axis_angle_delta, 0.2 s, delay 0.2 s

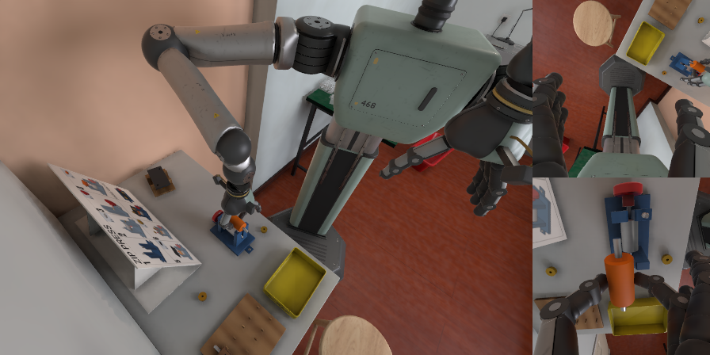R 374 -310 898, 1 0 -100, -91 41 0, 25, tips 0 -23 144, 23 79 144, 0 20 146, -23 79 144. L 408 38 1276, 0 0 -100, 0 -100 0, 126, tips 0 76 145, 23 -74 147, 0 -74 147, -23 -74 147. Base. Camera 746 -194 1560, -65 -9 -75, -28 95 13

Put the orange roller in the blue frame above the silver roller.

right position: -3.1 -1.6 -2.3; rotation: -0.10 0.99 0.00 0.5; gripper: 1.1; thumb: 0.0 1.9 -0.7; index: 0.0 -0.1 0.0; middle: 0.0 -2.9 -1.3; ring: 0.0 -0.1 0.0
left position: 0.1 0.1 -0.1
base: 0.0 0.0 0.0
